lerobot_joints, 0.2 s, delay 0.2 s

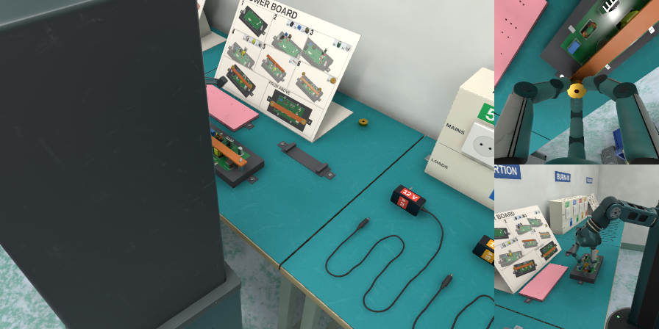R joints 47 10 93 -17 -66 -156, 345 -330 77, -1 -2 -100, -34 94 -1, 20, tips 0 -18 151, 16 9 152, -16 9 152. Torso joints 828. Base. Camera -426 51 754, 57 -41 -71, -60 -80 -2
{"j1.pos": 46.9, "j2.pos": 9.8, "j3.pos": 93.1, "j4.pos": -16.8, "j5.pos": -65.6, "j6.pos": -155.5, "grip.pos": 13, "thumb_x.pos": 0.0, "thumb_y.pos": -17.9, "thumb_z.pos": 151.4, "index_x.pos": 15.7, "index_y.pos": 9.1, "index_z.pos": 151.8, "middle_x.pos": -15.8, "middle_y.pos": 9.1, "middle_z.pos": 151.8, "t1.pos": 827.9, "forward.pos": 0.0, "left.pos": 0.0, "turn_left.pos": 0.0}

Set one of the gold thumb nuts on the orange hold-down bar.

{"j1.pos": 42.0, "j2.pos": 15.5, "j3.pos": 84.7, "j4.pos": -36.3, "j5.pos": -81.6, "j6.pos": -117.9, "grip.pos": 3, "thumb_x.pos": 0.0, "thumb_y.pos": -6.8, "thumb_z.pos": 145.9, "index_x.pos": 1.4, "index_y.pos": -0.1, "index_z.pos": 144.4, "middle_x.pos": -0.8, "middle_y.pos": -0.9, "middle_z.pos": 143.8, "t1.pos": 827.5, "forward.pos": 0.0, "left.pos": 0.0, "turn_left.pos": 0.0}
